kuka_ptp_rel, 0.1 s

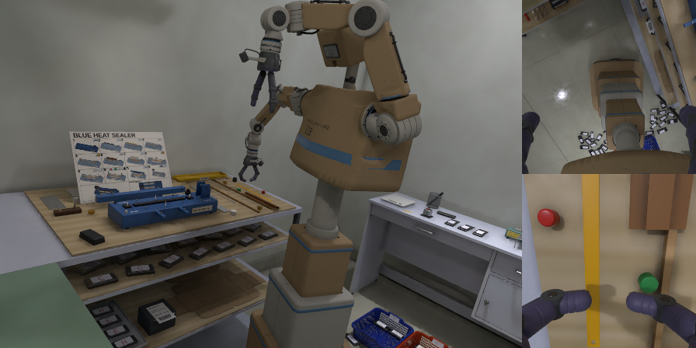R joints 61 102 -123 86 -28 9 58, 58 -662 59, 1 0 -100, 94 34 1, 28, tips 0 -23 130, 0 22 131. L joints 158 -8 -130 81 -49 74 -88, 337 58 525, 0 0 -100, 0 -100 0, 126, tips 0 75 146, 0 -74 147. Torso joints 656. Base. Camera 749 1055 600, -39 -88 -25, -92 36 15

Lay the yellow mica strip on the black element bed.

R: PTP_REL {A1 0.02, A2 -0.06, A3 0.17, A4 0.04, A5 -0.23, A6 -0.10, A7 0.05}
L: PTP_REL {A1 -0.15, A2 -0.06, A3 -0.24, A4 -0.19, A5 0.09, A6 0.06, A7 -0.15}
SET_base({forward -6.9, left -1.4, turn_left -0.32})
